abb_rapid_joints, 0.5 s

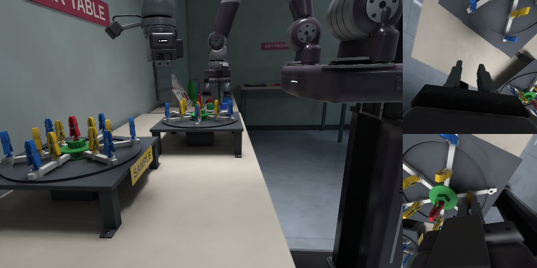R joints 4 11 39 109 2 21 55, 366 -207 160, 1 1 -100, -87 -49 -1, 11. L joints 6 5 62 58 0 56 -164, 473 233 234, -1 0 -100, 37 -93 0, 36. Torso joints 728. Base. Camera 347 750 291, 9 -96 -27, -100 -8 -3
T_ROB_R: MoveAbsJ [3.9,10.5,39.2,109.1,1.8,20.5,54.9], vmax, fine, tool0;
T_ROB_R: g_MoveTo 10.7;
T_ROB_L: MoveAbsJ [6.2,4.7,61.6,57.9,0.1,56.1,-164.3], vmax, fine, tool0;
T_ROB_L: g_MoveTo 36.4;
Set_torso [728.3];
Set_base [0.0,0.0,0.0];

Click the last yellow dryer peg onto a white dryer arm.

T_ROB_R: MoveAbsJ [3.9,10.4,39.1,109.1,1.7,20.8,55.0], vmax, fine, tool0;
T_ROB_R: g_MoveTo 33.7;
T_ROB_L: MoveAbsJ [6.2,4.8,61.7,57.8,0.1,56.0,-164.3], vmax, fine, tool0;
Set_base [0.0,0.1,0.0];
